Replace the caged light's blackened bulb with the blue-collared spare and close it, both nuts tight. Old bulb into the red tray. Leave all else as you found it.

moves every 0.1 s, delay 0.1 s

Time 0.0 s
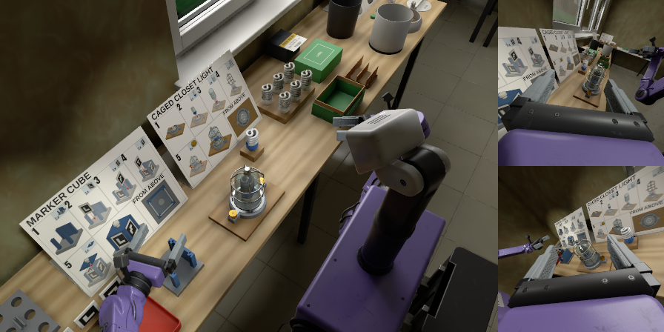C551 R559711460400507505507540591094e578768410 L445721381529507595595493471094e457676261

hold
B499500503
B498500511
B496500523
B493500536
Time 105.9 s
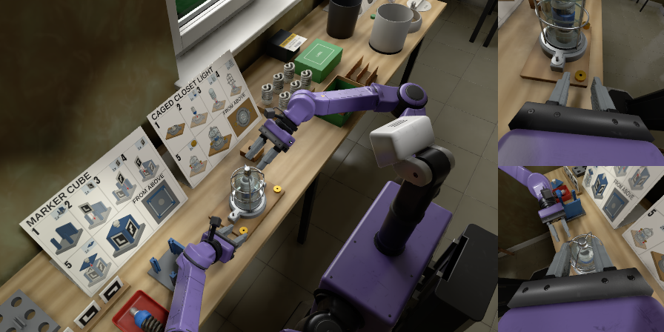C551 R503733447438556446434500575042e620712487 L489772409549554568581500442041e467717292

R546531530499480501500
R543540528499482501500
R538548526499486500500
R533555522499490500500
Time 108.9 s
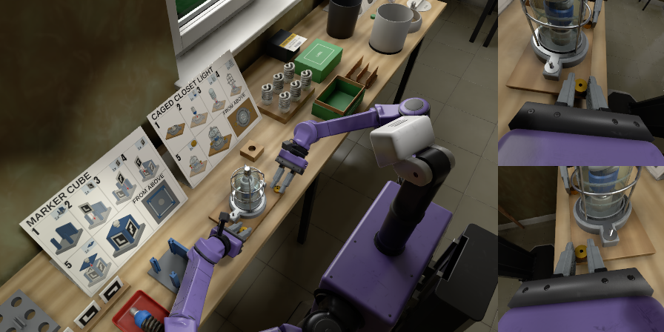C551 R519778452452555432418500558024e627725487 L494778416548555569582500443025e465718300

hold
R499496500 L500496500
R499491500 L499490501
R497481501 L498480503
R495473501 L497473504
R491471502 L495471508e501484503
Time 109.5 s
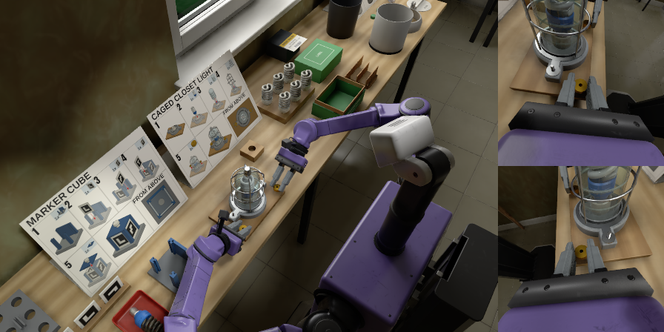C551 R519774453452555432418500558024e627724487 L493773417548555569582500443025e465716299

R486475503 L492475511
R480483505 L488483517
R475491507 L485490521
R472496508 L483496524
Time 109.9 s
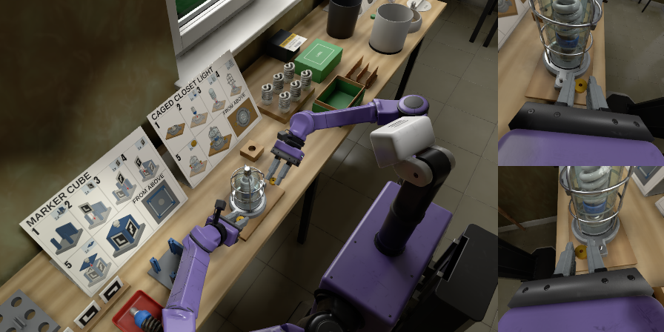C551 R513767454452555431418500557024e622722488 L490767421548555568582500442025e464712303

R472499507 L483499524
R479500505 L487501518
R488501503 L492501511
R495502502 L497501504
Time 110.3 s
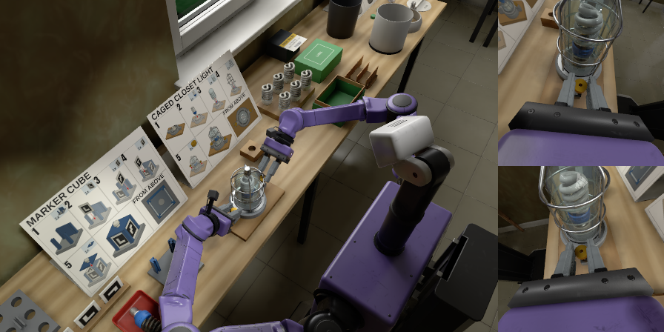C551 R506767456452555431418500557024e615722489 L486767428548555568582500442025e463713309

hold
hold
R500500500
hold
hold
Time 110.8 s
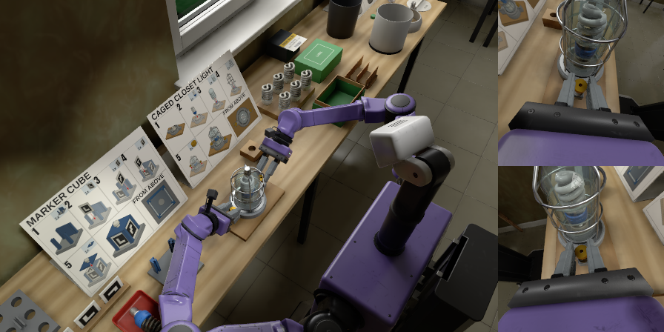C551 R506767456452555432418500558024e615722489 L486767428548555569582500443025e463713309

L500500500
R500501500 L500501500
R500503500 L500504500
R500506500 L500506500
R500507500 L500508500
R500508500 L500508500
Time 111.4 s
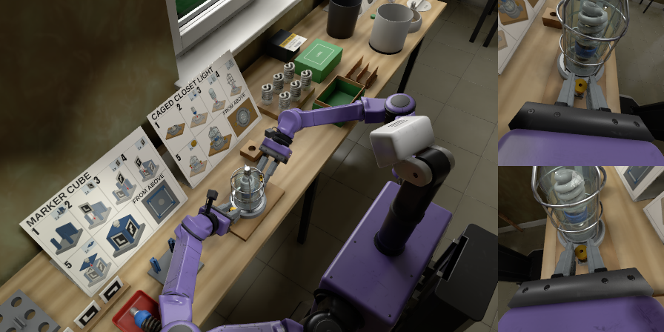C551 R506768456452555432418500558024e614723489 L486768428548555569582500443025e463714310

R500507500 L500508500
L500506500
R500503499
hold
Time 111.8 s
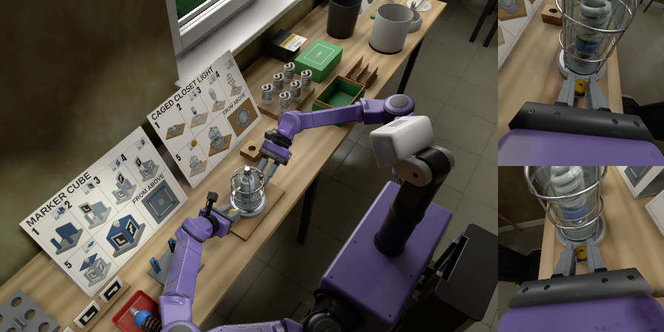C551 R506771456452555432418500558024e614723489 L486770428548555569582500442025e463715310

hold
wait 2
Le499515497
Le499525494
Re500500501 Le500532492
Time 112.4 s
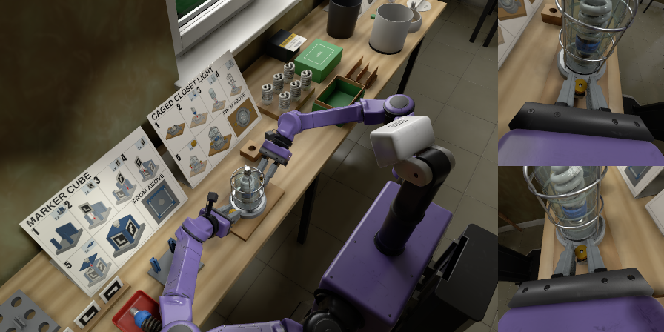C551 R506771456452555432418500558024e614723489 L486770428548555568582500442025e463718309

Re500501501 Le501534492
Le502534494
Le503534495
Le504534497
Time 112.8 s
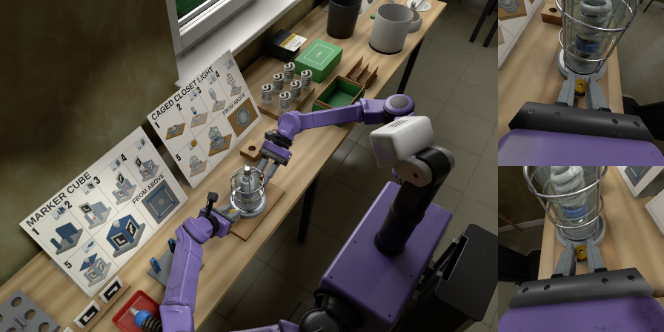C551 R506771456452555432418500558024e614723489 L486770428548555568582500442025e463728307

hold
Le503518498
hold
hold
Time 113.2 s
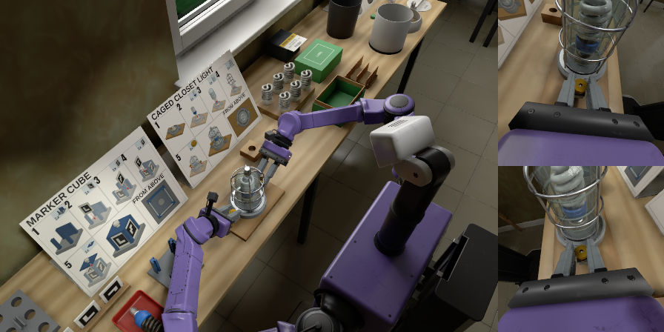C551 R506771456452555432418500558024e614723489 L486770428548555569582500443025e464735306

hold
hold
R500501500500501500500 L500501499500502500500
R500501500500507500500 L501501499500509500500
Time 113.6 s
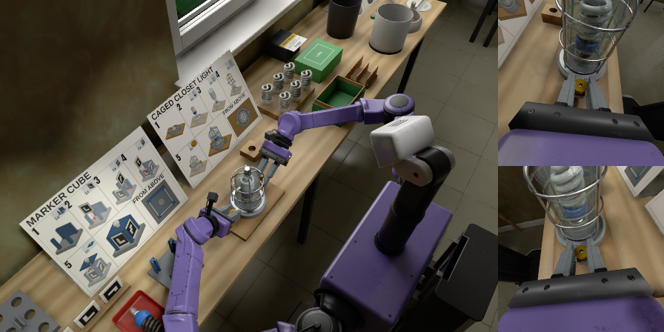C551 R506771456452555432418500558024e614723489 L486770428548555569582500442025e464735306

R499501500500514500500 L501501499500519500500
R499501501500523500500 L502501498500530500500
R499501501500528499500 L502501498500537500500
R499501501500528499500 L502501498500537499500
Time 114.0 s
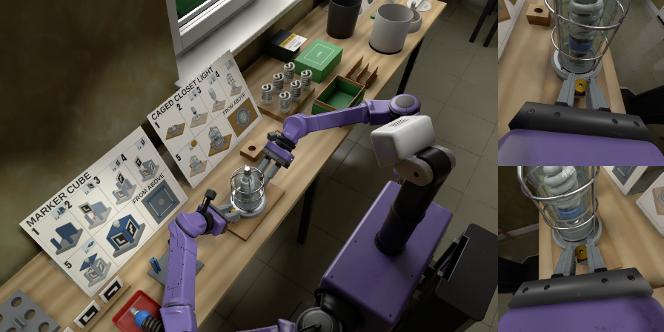C551 R505771456439555443432500573024e621722488 L486770427564555553564500423025e463736315

R499501501500525499510 L501501498500534499510
R500501501500517500507 L501501499500523499506
hold
L501498500501505500500
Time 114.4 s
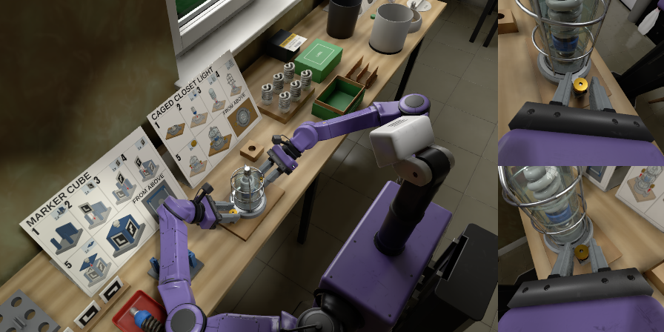C551 R505771457428555458449500586031e626721487 L486771427577555532539500408031e464734328

R500499499500500500500 L500499500501500500500
R499501498500494500500 L501501501500492500500
R498503498500486500500 L501503503500482500500
R499503497500477500500 L501503504500470500500
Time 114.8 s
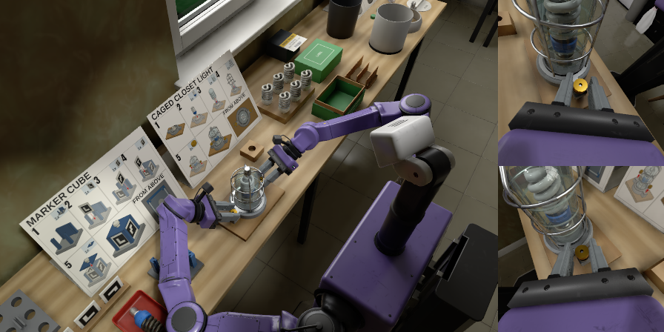C551 R505772456431555453443500582031e625721487 L486771428574555539547500412031e463735325

R500501497500471500500 L500502503500462500500
R501499497499471500500 L498500502500461500500
R501498498499474500500 L498499501501465499500
R498499499499482500500 L502498500501476499500
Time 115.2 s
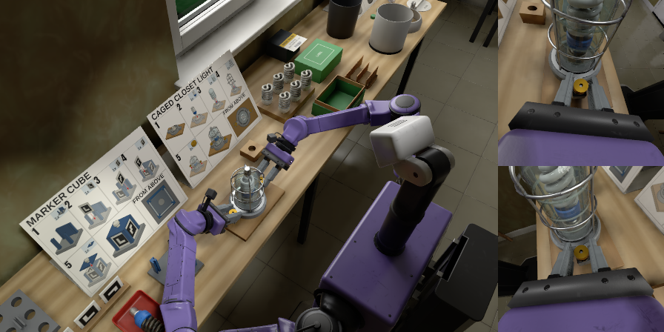C551 R505772456446555436423500564031e616723489 L486772428555555562575500434031e464736311

R494499500 L507499500
R491500495 L510500505
R490501489 L510500511
R495500487 L506500514
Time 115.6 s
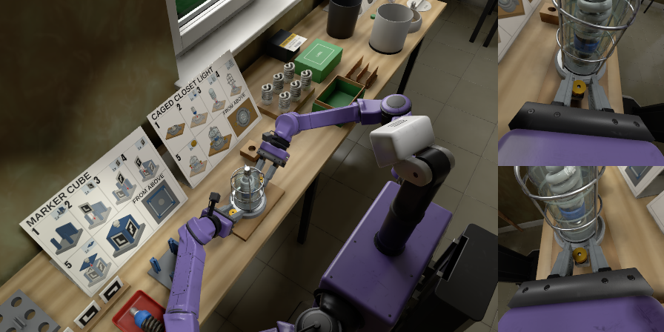C551 R503772454453555431418501557032e611723489 L487771429547555569582500443031e464736308

R502500489 L500500512
R509500497 L492500503
R514500507 L487500493
R515500515 L484499485
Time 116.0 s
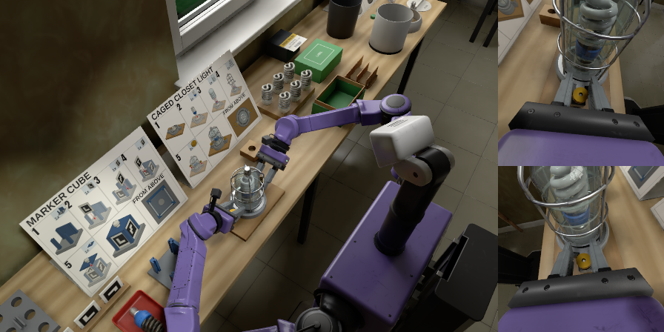C551 R504771453452555432418500557032e613723489 L487771431548554569582499443031e464736310

R514501517 L485500481
R507501516 L492500483
R500501512 L501500487
R491500504500500500500 L508500497
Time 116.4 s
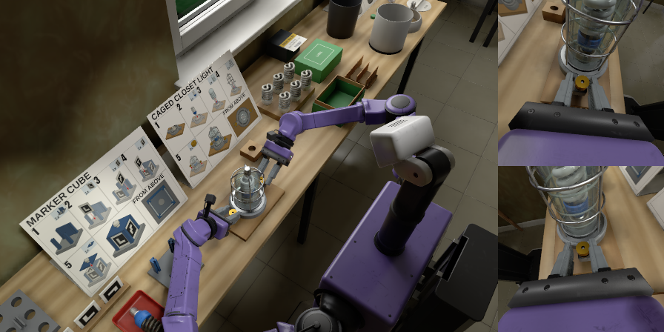C551 R507772458452554431418500558031e615723489 L484771426548554569582500443031e464736305

R486500493 L513501507
R485500485 L515500515
R486500482 L515500518
R492500483 L509500517
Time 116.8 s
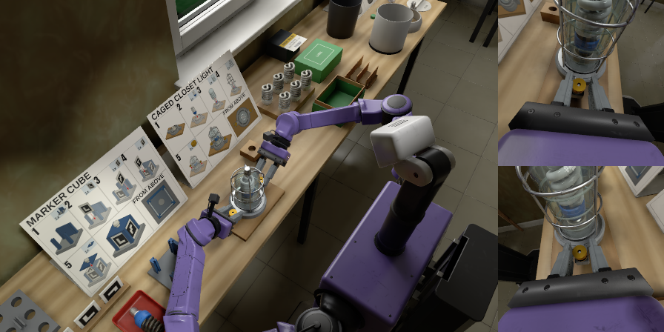C551 R504772455453554431418501557032e611723489 L487771429547555569582500443031e464736308

R502499488 L500500513
R509499497 L492500503
R514500507 L487500493
R515500515 L485500485
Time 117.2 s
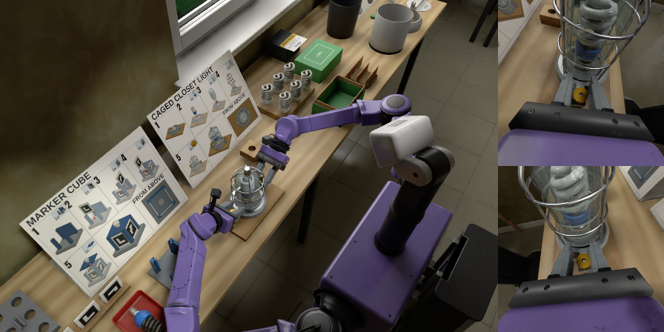C551 R505772453451554432418499558032e613723489 L487772431548554569582499443031e464736310

R514500518 L485500482
R507500516 L492500483
R499500512 L500499487
R491500503 L508499497
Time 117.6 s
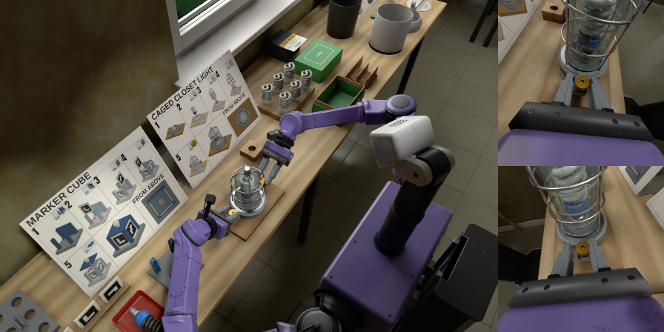C551 R507772458452554431418500558031e615723489 L484771426548554569582500443031e464736305

R487500493 L513500507
R486500485 L515500515
R486500483 L515500518
R493500483 L509500517
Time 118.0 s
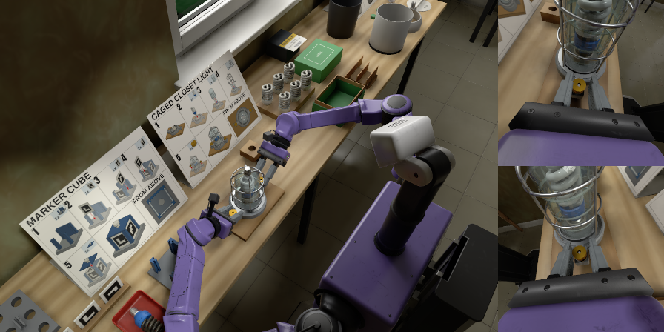C551 R504772455453555431418501557032e612723489 L487771429547555569582500443031e464736308

R501500488 L500500513
R509500497 L492500503
R514500507 L487500493
R515500515 L485500485
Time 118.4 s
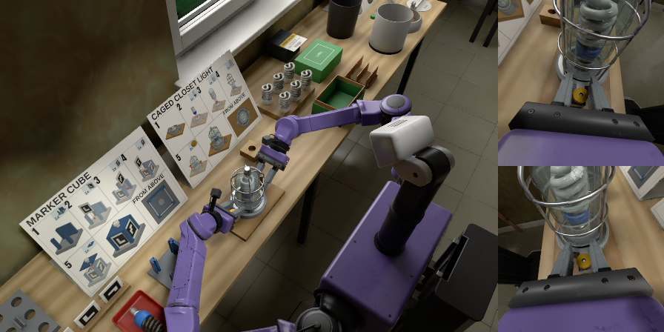C551 R505772453452554432418500558032e613723489 L487772431549554568582499442031e464736310

R514500517 L485500481
R507500516 L492499483
R499500512 L500499487
R491500503 L508499497
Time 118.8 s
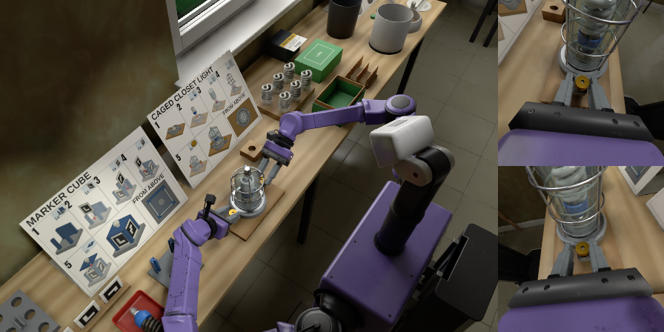C551 R507772458452554431418500558031e615723489 L484771426548554569582500443031e464736305

R487500493 L514500507
R485500485 L515500515
R486500482 L514501518
R493499483 L509501517
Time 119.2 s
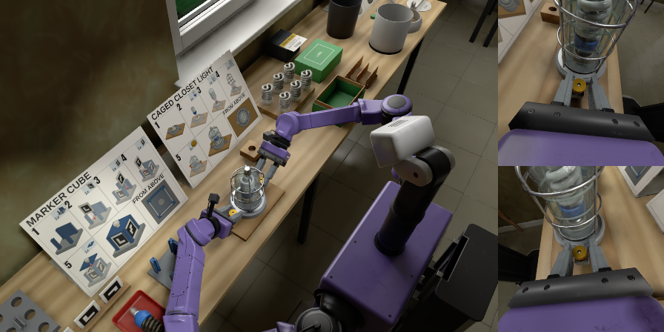C551 R504772455453555431418501557032e612723489 L488771429548554569582500443031e464736308

R501499488 L500500513
R509500497 L492500503
R514500507 L487500493
R515500515 L485500485
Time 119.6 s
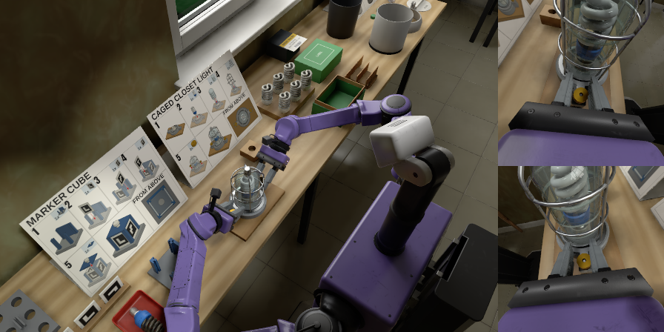C551 R505772453451554432418499558032e613723489 L487772431549554568582499442031e464736310

R514500517 L485500481
R507500516 L492499483
R498500512 L500499487
R491500503 L508499497
